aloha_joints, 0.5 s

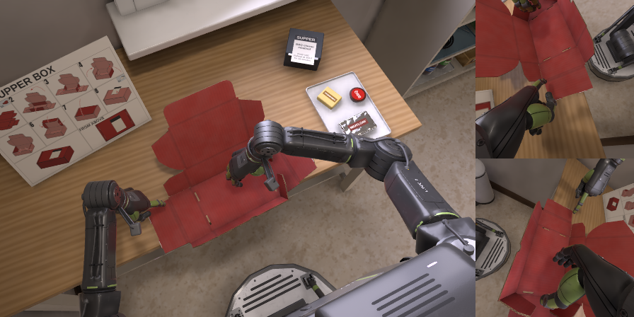R joints 56 19 -64 93 61 -87 -11, 441 -28 895, -11 -35 -93, 26 89 -36, 72, tips 15 3 125, 21 90 126, 4 90 125, -12 92 122, -28 92 108. L joints 42 42 -37 83 61 -93 -48, 477 325 862, -16 44 -88, -29 83 47, 0, tips 31 -83 87, 27 -143 97, 5 -32 73, -8 -27 71, -16 -31 93. Torso joints 463. Base. Camera 148 166 1885, 34 -17 -92, -42 -91 1
[0.726, 0.735, -0.654, 1.452, 1.065, -1.623, -0.839, 0.00, 0.031, -0.083, 0.087, 0.027, -0.143, 0.097, 0.005, -0.032, 0.073, -0.008, -0.027, 0.071, -0.016, -0.031, 0.093, 0.985, 0.334, -1.120, 1.616, 1.073, -1.526, -0.189, 0.75, 0.015, 0.003, 0.125, 0.021, 0.090, 0.126, 0.004, 0.090, 0.125, -0.012, 0.092, 0.122, -0.028, 0.092, 0.108, 0.463, 0.000, 0.000, 0.000]

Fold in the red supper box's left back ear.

[0.821, 0.638, -0.702, 1.224, 1.003, -1.586, -0.928, 0.00, 0.031, -0.083, 0.087, 0.026, -0.143, 0.097, 0.005, -0.037, 0.067, -0.009, -0.032, 0.064, -0.013, -0.029, 0.087, 0.918, 0.256, -1.214, 1.426, 0.991, -1.421, -0.318, 0.76, 0.015, 0.003, 0.124, 0.021, 0.090, 0.126, 0.004, 0.091, 0.125, -0.012, 0.092, 0.122, -0.028, 0.093, 0.108, 0.463, 0.000, 0.000, 0.000]
